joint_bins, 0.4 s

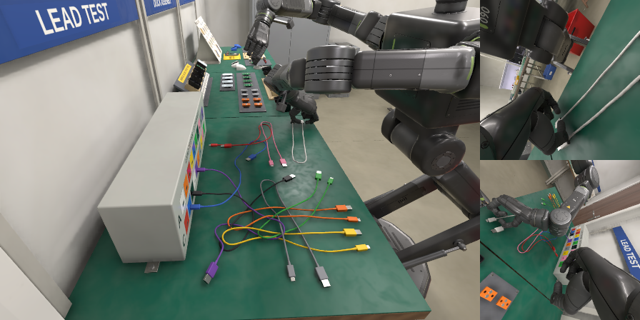R joints 124 70 -107 103 124 -59 -71, 490 -278 201, 40 0 -91, 0 100 0, 10, tips 18 29 106, 17 65 108, 6 44 74, -10 40 66, -21 39 60. L joints 96 -8 -109 75 -39 70 47, 305 -170 4, -8 -39 -92, 98 -20 0, 5, tips 17 -32 106, 18 -61 107, 6 -44 74, -10 -40 66, -21 -39 60. Torso joints 221. Base. Camera 571 688 431, -2 -83 -56, -100 4 -2

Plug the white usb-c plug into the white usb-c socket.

127 128 128 127 128 128 127 26 128 128 128 128 128 128 128 128 128 128 128 128 128 128 128 120 129 132 126 119 130 130 13 128 128 128 128 128 128 128 128 128 128 128 128 128 128 128 128 128 128 128
